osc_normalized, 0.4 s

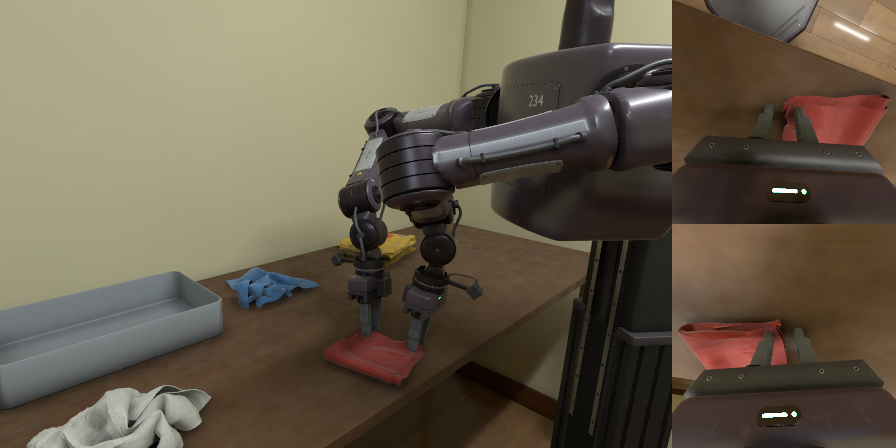R 333 -180 816, -4 15 -99, -64 -76 -9, 30. L 251 -114 817, 15 -1 -99, 64 76 9, 30. Base. Camera 510 679 1271, -11 -96 -25, -99 11 2

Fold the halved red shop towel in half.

[0.002, 0.002, 0.158, -0.004, 0.006, -0.048, 0.40, 0.006, 0.007, 0.154, -0.006, 0.002, -0.048, 0.40, 0.000, 0.000, 0.000]
